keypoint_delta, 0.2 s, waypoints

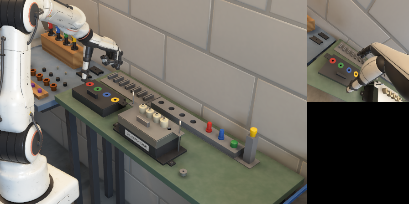R -190 898 1613, 0 100 0, 73 0 69, 136, tips 21 -12 176, 34 145 178, 9 145 178, -14 57 94, -30 55 85. Base. Camera 1059, 1 54 84, 100 -2 0

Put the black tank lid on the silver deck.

R483571518503501505499500496t500500500i500500500m500500500r500500500l500501499 B500500500
